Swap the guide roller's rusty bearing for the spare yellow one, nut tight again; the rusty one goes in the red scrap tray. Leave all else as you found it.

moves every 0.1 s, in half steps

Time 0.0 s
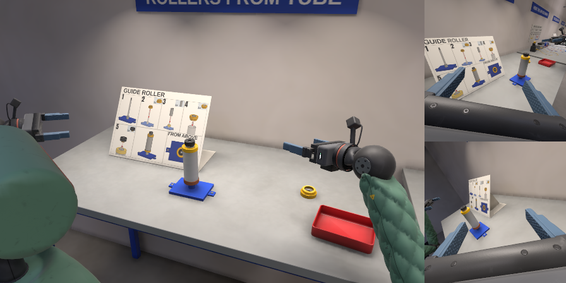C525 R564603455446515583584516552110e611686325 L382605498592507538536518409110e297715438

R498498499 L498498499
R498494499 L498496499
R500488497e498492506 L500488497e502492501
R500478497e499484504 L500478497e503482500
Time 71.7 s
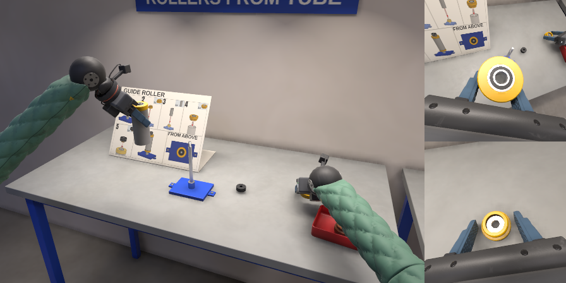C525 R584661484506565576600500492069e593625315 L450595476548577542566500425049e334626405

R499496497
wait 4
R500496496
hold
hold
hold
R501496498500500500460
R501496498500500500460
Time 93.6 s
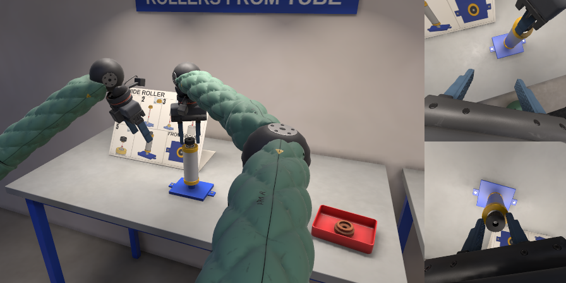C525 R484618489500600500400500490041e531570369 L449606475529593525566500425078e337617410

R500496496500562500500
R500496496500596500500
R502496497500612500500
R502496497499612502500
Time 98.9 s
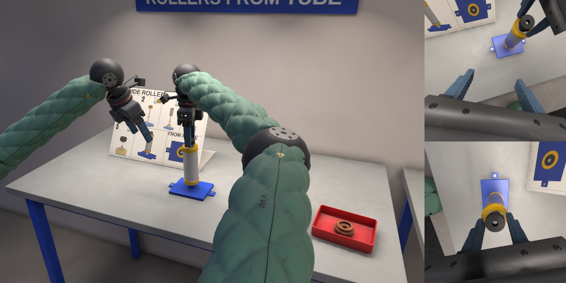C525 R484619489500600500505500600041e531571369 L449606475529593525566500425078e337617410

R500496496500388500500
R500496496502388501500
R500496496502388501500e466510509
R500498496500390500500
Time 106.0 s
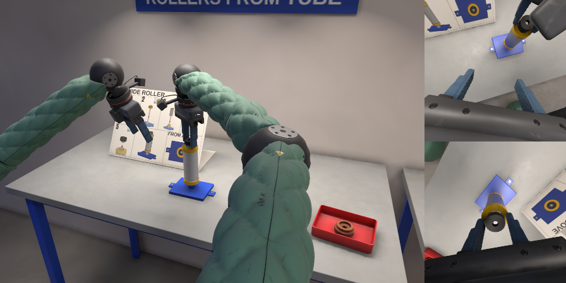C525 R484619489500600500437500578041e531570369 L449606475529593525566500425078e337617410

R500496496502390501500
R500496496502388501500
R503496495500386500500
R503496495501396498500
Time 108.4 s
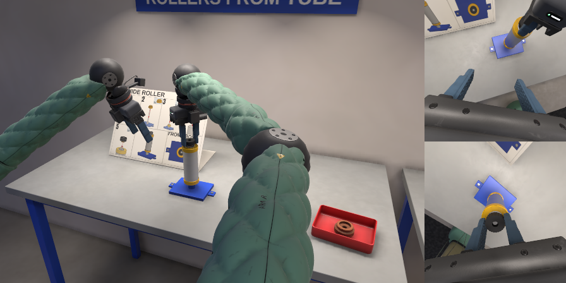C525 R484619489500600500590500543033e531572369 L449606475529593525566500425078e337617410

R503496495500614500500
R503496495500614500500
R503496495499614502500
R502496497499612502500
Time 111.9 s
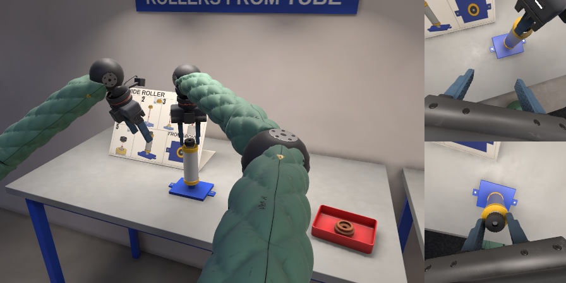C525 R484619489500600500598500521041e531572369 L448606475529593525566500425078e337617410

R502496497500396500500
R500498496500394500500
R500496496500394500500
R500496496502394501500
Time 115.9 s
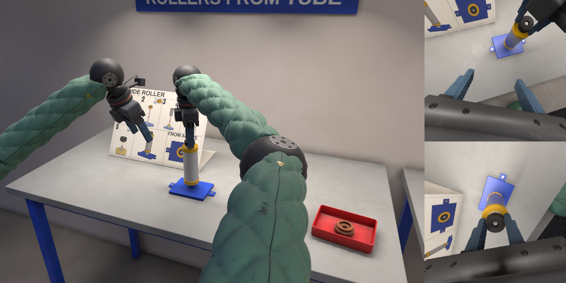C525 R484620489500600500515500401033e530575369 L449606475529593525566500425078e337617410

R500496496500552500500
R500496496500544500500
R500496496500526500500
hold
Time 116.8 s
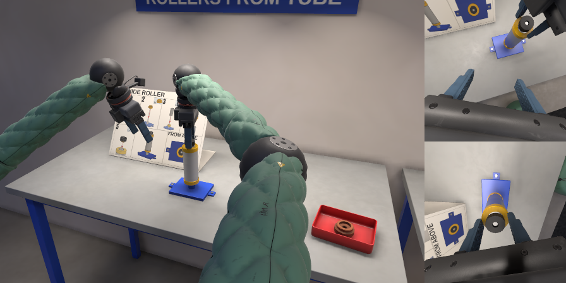C525 R484620489500600500491500400057e530576369 L449606475529593525566500425078e337617410

hold
hold
hold
R500492496
R500472496
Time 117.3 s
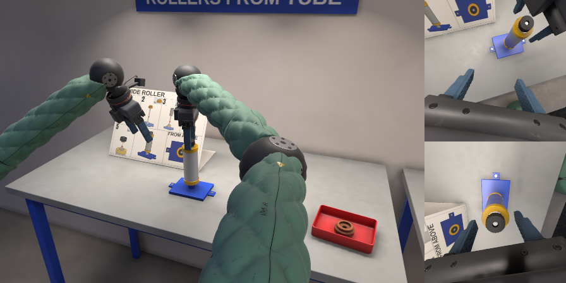C525 R484619489500600500490500400070e530575369 L449606475529593525566500425078e337617410

R504448493503500499500
R526434488516500501500e528490494
R552430481527500503500
R581438471528502504500
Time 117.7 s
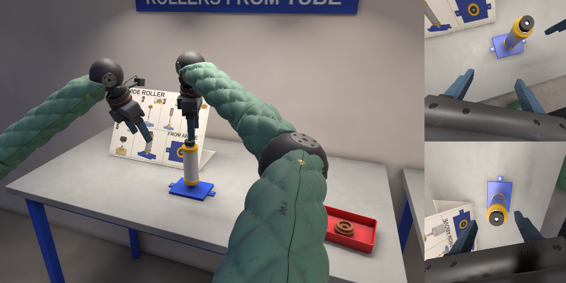C525 R489607487500599510490510401070e542573366 L448606475529593525566500425078e337617410

R591446466527500503500
R592454464525500502500
R585456467522500502500
R568464472518500502500
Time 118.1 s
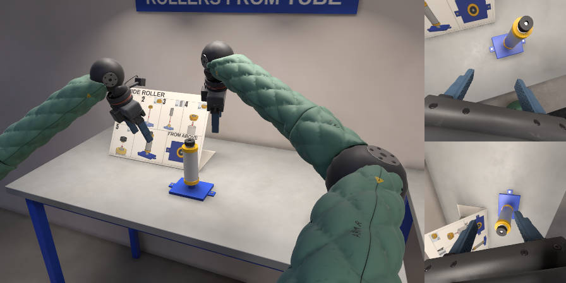C525 R508597480498596529489528405070e566573354 L449606475529593525566500425078e336617409

R546472480512500500500
R525484487507500500500
R509492494
hold
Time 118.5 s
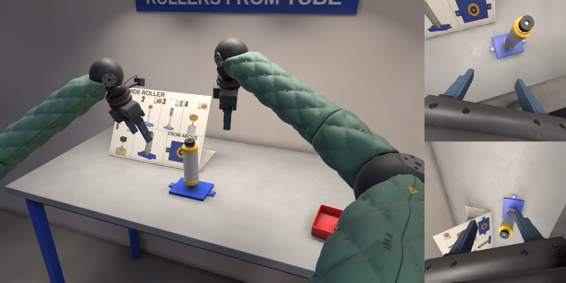C525 R514594478498594535489534407070e573574350 L448606475529593525566500425078e336617409

hold
hold
hold
hold
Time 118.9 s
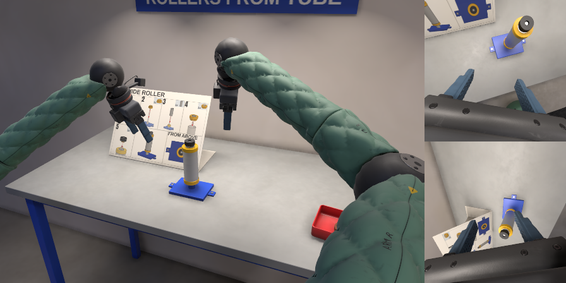C525 R514594478498594535489534407070e573574350 L449606475529593525566500425078e336617410

hold
hold
hold
hold
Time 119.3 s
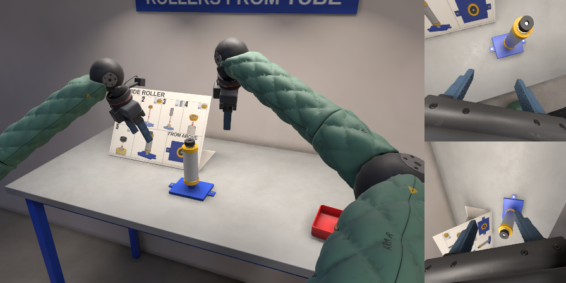C525 R514594478498594535489534407070e573574350 L449606475529593525566500425078e336617409

done
